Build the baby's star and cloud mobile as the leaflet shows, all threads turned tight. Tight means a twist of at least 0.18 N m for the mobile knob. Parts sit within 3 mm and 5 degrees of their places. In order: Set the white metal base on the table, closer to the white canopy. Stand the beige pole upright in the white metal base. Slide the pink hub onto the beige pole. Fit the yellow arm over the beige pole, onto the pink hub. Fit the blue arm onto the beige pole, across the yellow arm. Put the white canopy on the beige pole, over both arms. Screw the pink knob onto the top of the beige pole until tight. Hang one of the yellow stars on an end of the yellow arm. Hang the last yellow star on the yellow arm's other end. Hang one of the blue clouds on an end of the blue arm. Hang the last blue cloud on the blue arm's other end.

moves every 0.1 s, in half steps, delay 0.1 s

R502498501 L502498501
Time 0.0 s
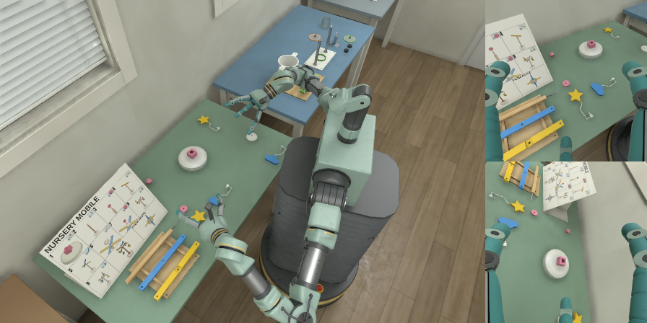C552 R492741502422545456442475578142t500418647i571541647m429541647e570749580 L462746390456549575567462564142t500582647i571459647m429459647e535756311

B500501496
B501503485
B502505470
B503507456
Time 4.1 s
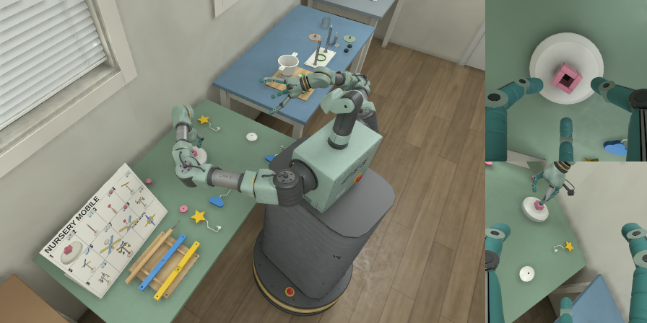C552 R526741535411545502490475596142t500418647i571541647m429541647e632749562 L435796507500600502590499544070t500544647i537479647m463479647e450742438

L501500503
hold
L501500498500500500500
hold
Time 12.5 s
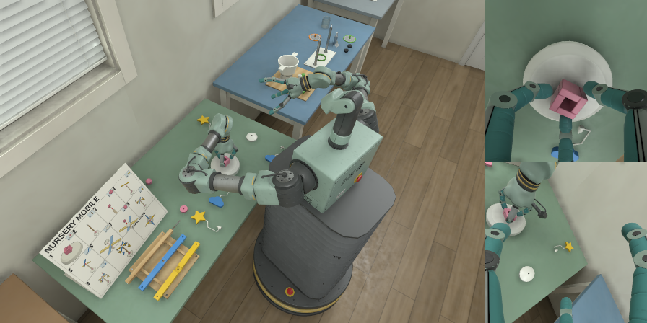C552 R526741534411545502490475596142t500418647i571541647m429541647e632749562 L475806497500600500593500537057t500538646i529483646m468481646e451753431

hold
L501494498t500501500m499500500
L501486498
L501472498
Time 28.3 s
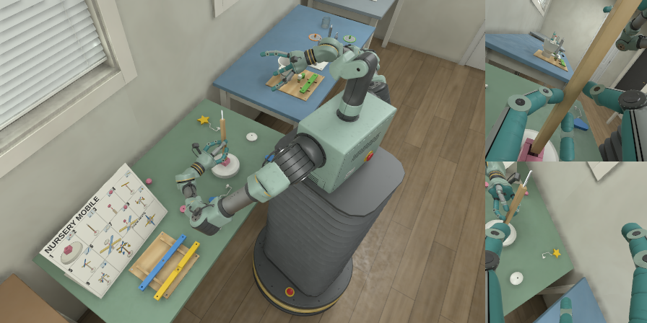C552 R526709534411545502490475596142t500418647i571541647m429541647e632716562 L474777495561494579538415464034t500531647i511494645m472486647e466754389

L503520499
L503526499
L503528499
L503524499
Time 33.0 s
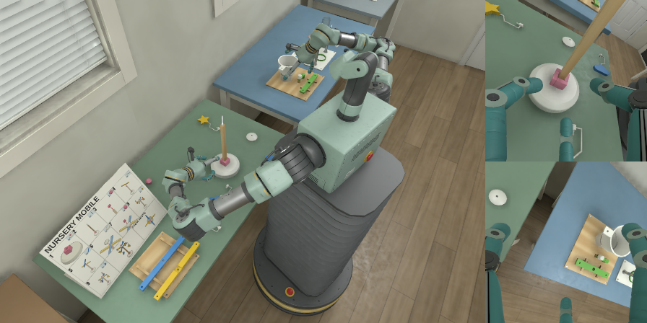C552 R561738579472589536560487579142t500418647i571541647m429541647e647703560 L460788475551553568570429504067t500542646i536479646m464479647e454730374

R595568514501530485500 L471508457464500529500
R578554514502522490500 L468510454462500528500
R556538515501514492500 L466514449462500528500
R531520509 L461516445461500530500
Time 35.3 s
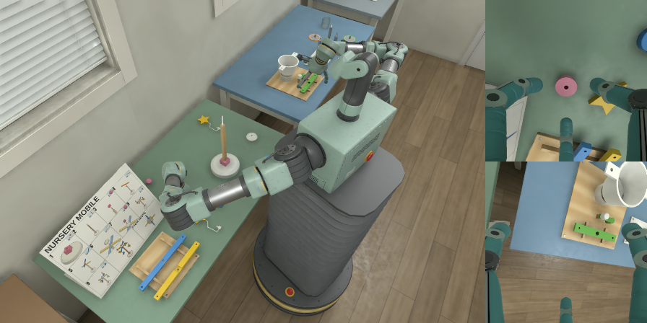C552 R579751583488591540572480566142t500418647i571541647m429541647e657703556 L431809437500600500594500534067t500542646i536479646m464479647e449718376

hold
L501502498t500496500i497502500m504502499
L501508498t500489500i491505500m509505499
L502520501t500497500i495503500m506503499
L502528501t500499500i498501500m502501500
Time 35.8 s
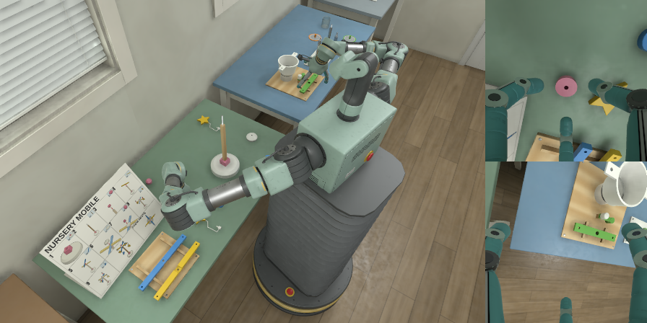C552 R579751583488591540572480566142t500418647i571541647m429541647e657703556 L431810437500600500594500534056t500535646i531482646m469482646e449719377

L502534501t500499500i499500500m501500500
L503532499t500492498i492504498m507504498
L503526499502500501500t500498500i498501500m502501500
L503518499t500498500i497502500m503502500
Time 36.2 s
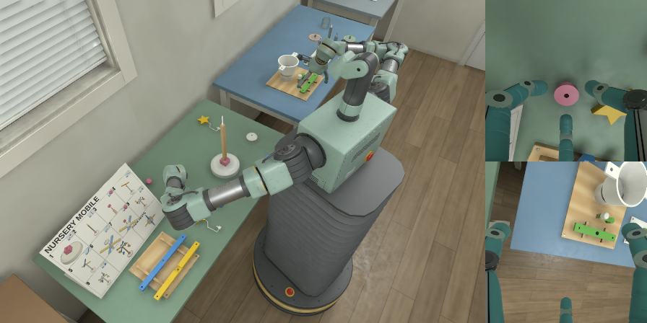C552 R579751583488591540572480566142t500418647i571541647m429541647e657703556 L431816437500600500594500534047t500532645i527484646m473484645e450722379

Lt500493499i492505498m508505498
L500502500t500499500i499501500m501501500
Lt500494499i492505498m507504498
Lt500503501i504497502m496497502
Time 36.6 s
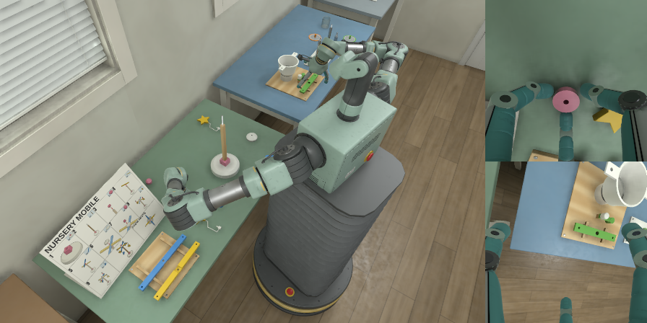C552 R579751583488591540572480566142t500418647i571541647m429541647e657703556 L431818437500600500594500534038t500529645i523487645m477487645e450723379

hold
Lm495497502
Lt500497501i497502501m502502501
Lt500489500i491506500m509506500
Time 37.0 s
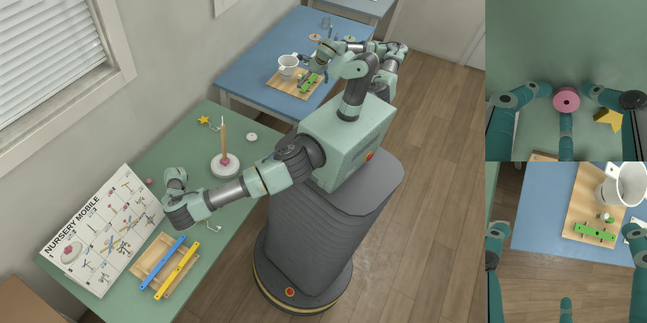C552 R579751583488591540572480566142t500418647i571541647m429541647e657703556 L431818437500600500594500534044t500530646i525485647m474485646e450723379

Lt500489500
Lt500496499i494503498m505503498
Lt500494497i489506495m511506495
Lt500488494i483510491m517509491
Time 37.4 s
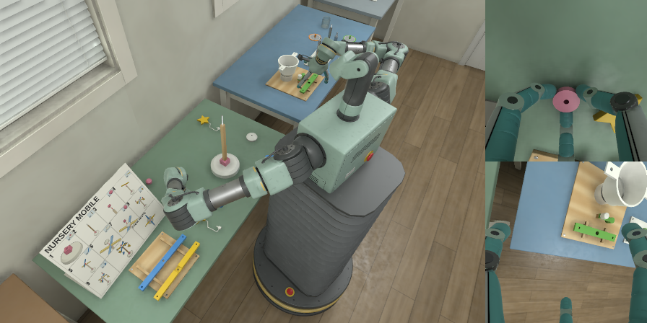C552 R579751583488591540572480566142t500418647i571541647m429541647e657703555 L431817437500600500594500534030t500523647i520489647m480489647e450723379

L503498499t500487494i483510491m518509491
Lm517509491
hold
Li483509491
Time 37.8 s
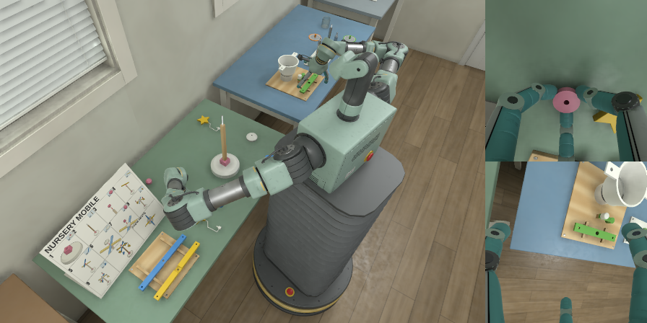C552 R579751583488591540572480566142t500418647i571541647m429541647e657703555 L431818437500600500594500534028t500522646i519490646m481490646e450723379

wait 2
L501492498
L501482498
L500456500
L501430503
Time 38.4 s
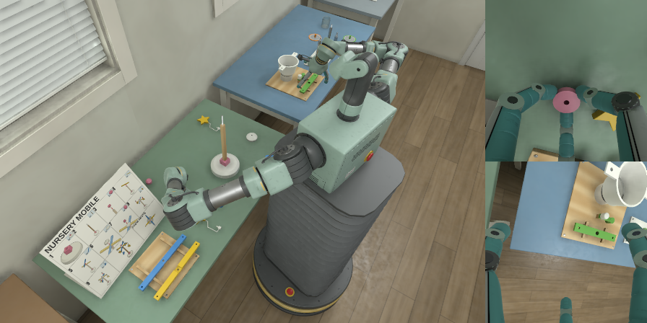C552 R579751583488591540572480566142t500418647i571541647m429541647e657703556 L431815437500600500594500534028t500522646i519490646m481490646e450721378

L501404513503500503500
L503386520504500508500
L505380534508500518500
L507380543513500528500
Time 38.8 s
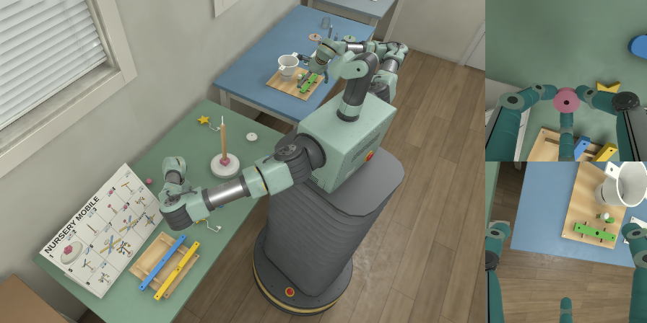C552 R579751583488591540572480566142t500418647i571541647m429541647e657703555 L431797440495600503594504534028t500522646i519490646m481490646e448713374

L513386552516500536500
L517390558520500537500
L524394562521500536500
L528394568522500532500
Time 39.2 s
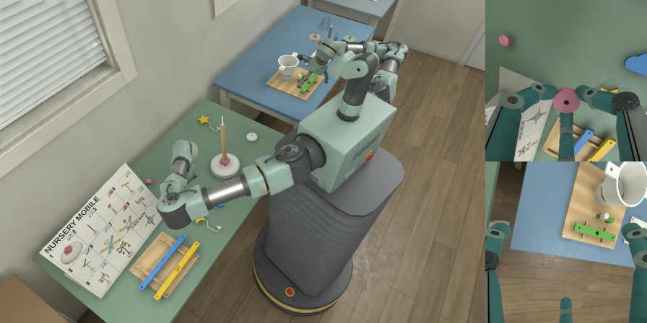C552 R579751583488591540572480566142t500418647i571541647m429541647e657703555 L433778450474596513591520535028t500522646i519490646m481490646e448708373

L533394572519500522500
L538396576515500510500
L544398576512502502500
L549400576510502497500
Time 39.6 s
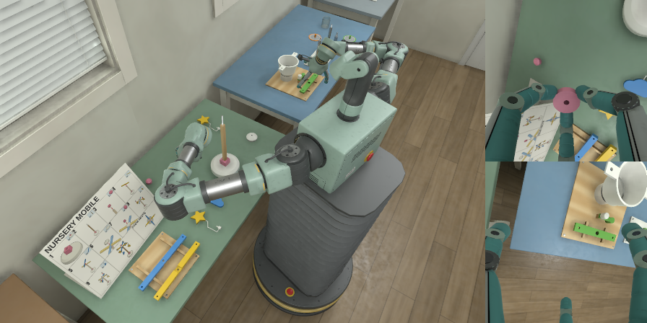C552 R579751583488591540572480566142t500418647i571541647m429541647e657703556 L440758466465591524589525538028t500522646i519490646m481490646e445704382

L555402576508504495500
L562406574507502492500
L569410573507502492500
L574414570504502489500
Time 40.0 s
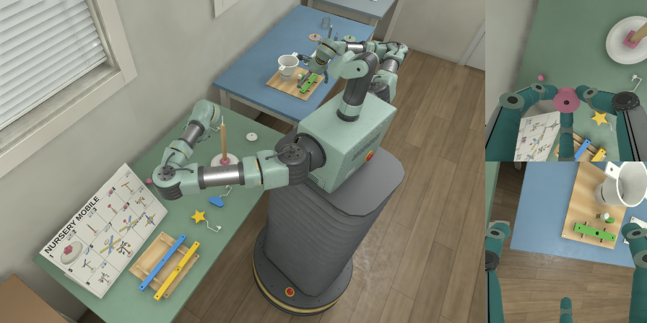C552 R579751583488591540572480566142t500418647i571541647m429541647e657703555 L449744477469591528591520537028t500522646i519490646m481490646e442698396

R501496498 L577422567496502482500
L576428565488502474500
L571440556477502470500
L565450550471502468500
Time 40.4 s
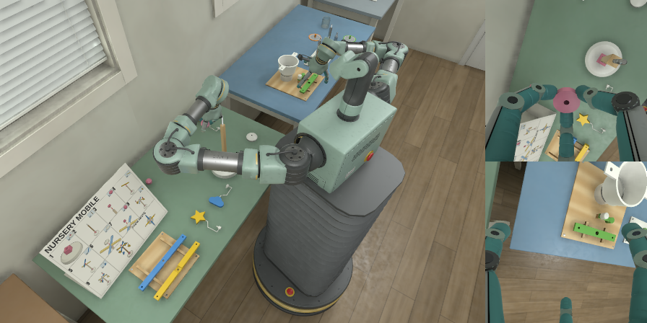C552 R579751583488591540572480566142t500418647i571541647m429541647e657703556 L462732489481596523593510536027t500522646i519490646m481490646e443690414

L562462540469502469500
L558474534470500472500
L548486525476500478500
L534494517482500485500
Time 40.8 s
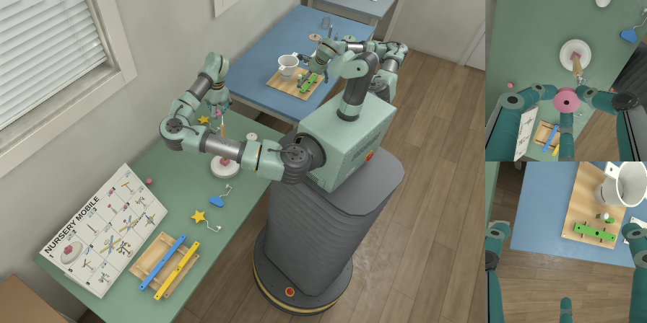C552 R579751583488591540572480566142t500418647i571541647m429541647e657703556 L473727496498600505594500534027t500522646i519490646m481490646e447684430

L521500508
hold
hold
L500498496
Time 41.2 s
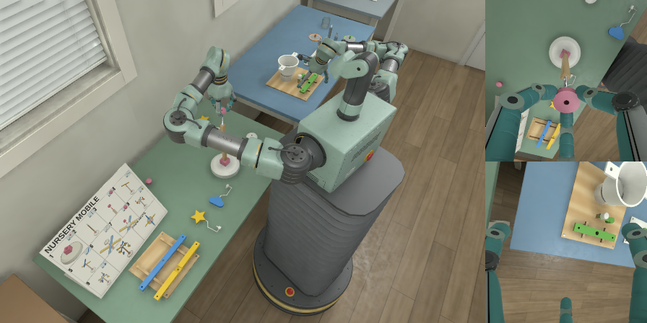C552 R579751583488591540572480566142t500418647i571541647m429541647e657703556 L476727497502600501594498534027t500522646i519490646m481490646e448684433

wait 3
L500498496
L498498495
hold
hold
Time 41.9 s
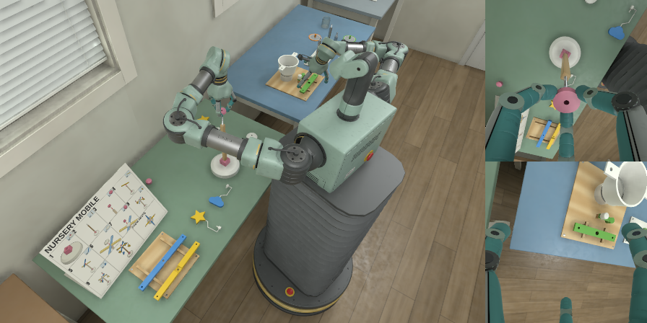C552 R579751583488591540572480566142t500418647i571541647m429541647e657703555 L475727497502600501594498534027t500522646i519490646m481490646e448684433

hold
L501500498
L501504498499500502500
L501508498499500504500
L501510498
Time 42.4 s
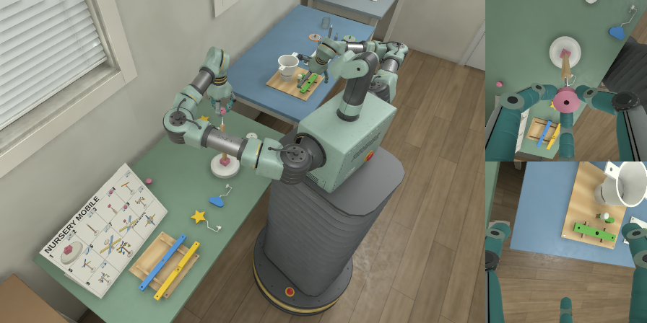C552 R579751583488591540572480566142t500418647i571541647m429541647e657703555 L475727497501600501594499534027t500522646i519490646m481490646e448684433

L501512496e502512507
L500514496499500502500e500516504
L500516496e500518504
L500518496
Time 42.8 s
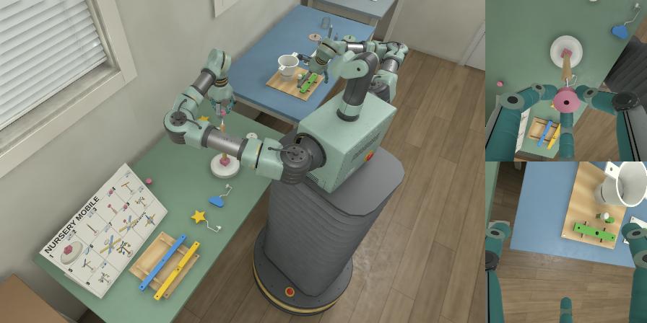C552 R579751583488591540572480566142t500418647i571541647m429541647e657704556 L475730497499600500594501534027t500522646i519490646m481490646e448686434

L501524496
L501530496
L501536496
L499538497
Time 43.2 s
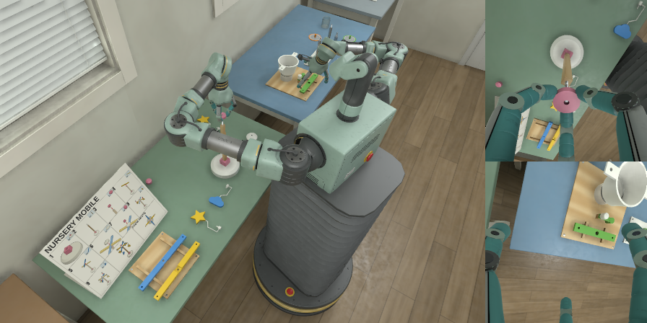C552 R579751583488591540572480567142t500418647i571541647m429541647e657704556 L475735497499600500594501534027t500522646i519490646m481490646e447690434

L499538497
L499536497
L501528496
L501520496
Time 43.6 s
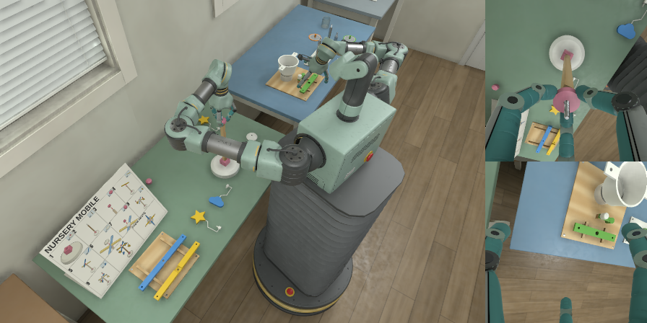C552 R579751583488591540572480566142t500418647i571541647m429541647e657704556 L475742497499600500594501534027t500522646i519490646m481490646e447694433

hold
hold
hold
hold
Lt500494498i491504496m509504497
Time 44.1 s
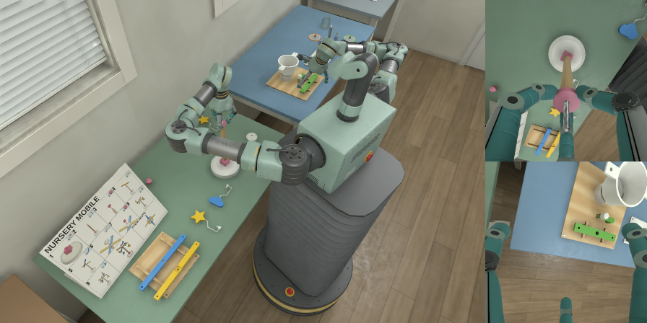C552 R579751583488591540572480566142t500418647i571541647m429541647e657704556 L475744497499600500594501534027t500522646i519490646m481490646e447695433

Lt500499500i499500500m501500500
Lt500502500i501499500m499499500
Lt500503500i502499500m498499500
Lt500504500i503499500m497499500
Lt500508500i508496500m493496500
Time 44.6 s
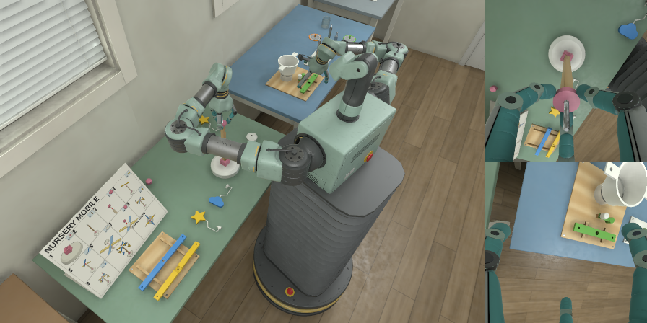C552 R579751583488591540572480566142t500418647i571541647m429541647e657704556 L475744497499600500594501534033t500525646i521488647m478488647e447695433

Lt500509500i509495500m492495500
hold
Li504497500m496497500
hold
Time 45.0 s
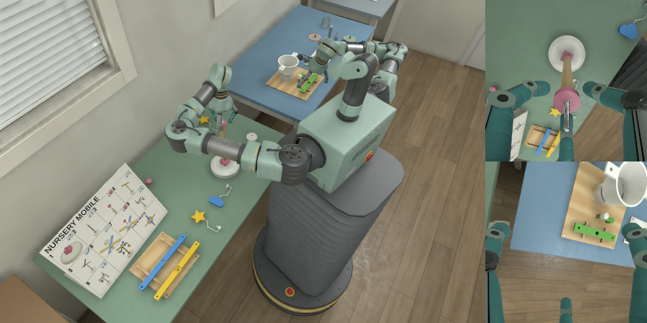C552 R579751583488591540572480566142t500418647i571541647m429541647e657704556 L475744497499600500594501534051t500534646i529484647m471484647e447695433

L500494496
L500484496t500501501
L500466496
L501446498
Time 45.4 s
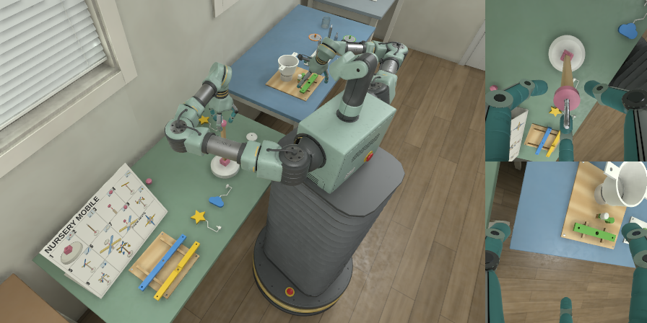C552 R579751583488591540572480566142t500418647i571541647m429541647e657704556 L475742497499600500594501534054t500535647i530483647m470483647e447693433

L501432498502498501500
L500426496506492502500e502462501
L497432490511486506500
L494446487517476511500
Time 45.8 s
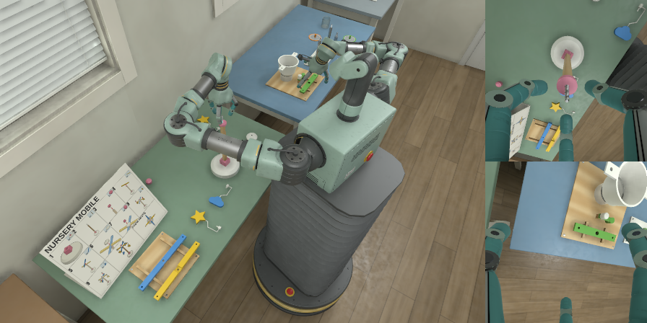C552 R579751583488591540572480566142t500418647i571541647m429541647e657703555 L475730497498600503593501538054t500535647i530483647m470483647e447686433

L493462485521470512500
L491472484524466511500
L491478484524464509500
L491482484523462507500
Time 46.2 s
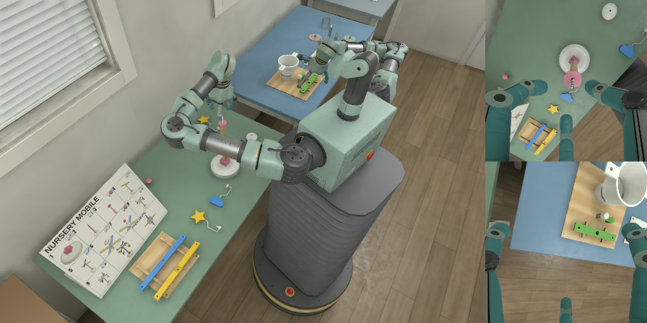C552 R579751583488591540572480566142t500418647i571541647m429541647e657703555 L473724495489598515584501555054t500535647i530482647m470483647e446686428

L489486483522460504500
L489488483520460503500
L488492481521460501500
L490492481521460501500
